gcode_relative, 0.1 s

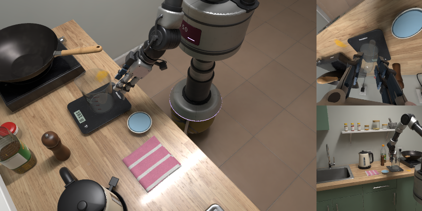R 576 92 153, 45 -38 -81, 64 77 0, 39. Camera 825 610 847, -34 -43 -83, -77 63 -1

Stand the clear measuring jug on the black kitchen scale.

G91 G1 X-3.9 Y3.1 Z7.6 A0.0 B0.0 C0.0 S57.1
